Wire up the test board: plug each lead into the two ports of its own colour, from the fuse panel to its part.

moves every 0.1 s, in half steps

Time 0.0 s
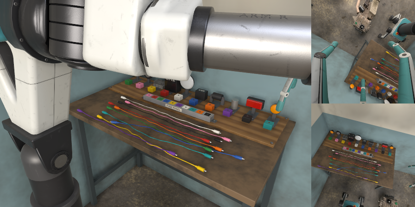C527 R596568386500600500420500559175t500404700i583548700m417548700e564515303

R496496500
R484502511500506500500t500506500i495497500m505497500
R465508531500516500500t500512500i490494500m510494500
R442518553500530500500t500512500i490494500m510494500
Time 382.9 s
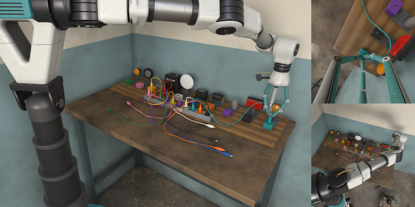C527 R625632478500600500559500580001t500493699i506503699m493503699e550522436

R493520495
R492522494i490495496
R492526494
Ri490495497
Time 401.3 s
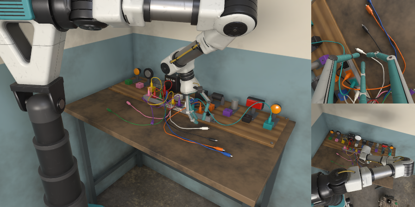C527 R547639482528596497405528510026t500480700i517510700m483509699e549517411

hold
R513512495500490496500t500503500i497499500m503499500
R526528490499482491500t500505498i494497498m506497498
R532538487499482491500t500518493i478488491m522488491
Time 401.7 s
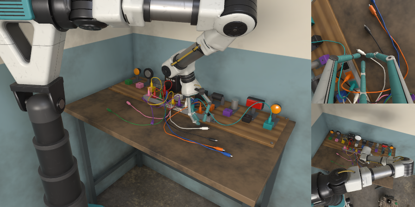C527 R550641481531595498405531505016t500485698i512507698m488507698e549518411

R529538489501488494500t500502499i497498499m503499499
R516530494t500511497i487492495m513492495
R508522497t500493504i508505504m492505504
R501516498
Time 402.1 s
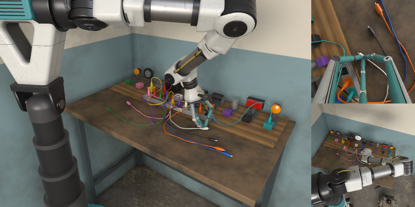C527 R553646480532595499405532502006t500489698i508504697m492504697e550518413

R500514500
R501512498
R505508498t500499500
R510506498
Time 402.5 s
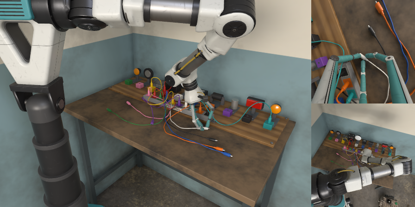C527 R554647480533594500406533502017t500485699i513507699m487507699e550519414

R512506498
R510506498
hold
Rt500500501
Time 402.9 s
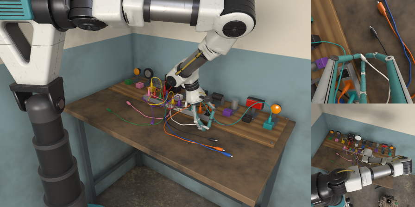C527 R555648480533594500406533502017t500485699i513507699m487507699e550519414

hold
hold
R499504497500500496500t500498500i496498500m504498500
R499506497499500491500
Ri496498500m504498500
